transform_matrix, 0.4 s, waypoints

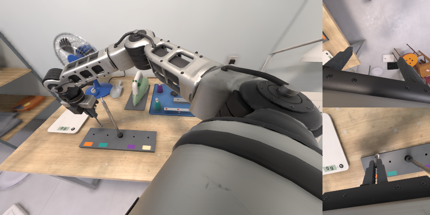R 555 -121 133, 10 -14 -99, -81 -58 0, 6. L 400 366 396, 0 0 -100, 0 100 0, 110. Base. Head -51 45. Camera 91 -63 521, 44 -55 -71, -78 -63 0
right matrix: 0.574 -0.813 0.098 0.555 -0.801 -0.582 -0.141 -0.121 0.171 0.003 -0.985 0.133; gripper: 0.006
left matrix: -1.000 0.000 -0.001 0.400 0.000 1.000 0.000 0.366 0.001 0.000 -1.000 0.396; gripper: 0.110
base: 0.000 0.000 0.000
head: -0.889 0.787

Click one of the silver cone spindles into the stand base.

right matrix: 0.574 -0.812 0.101 0.557 -0.800 -0.583 -0.139 -0.071 0.172 -0.001 -0.985 0.129; gripper: 0.000
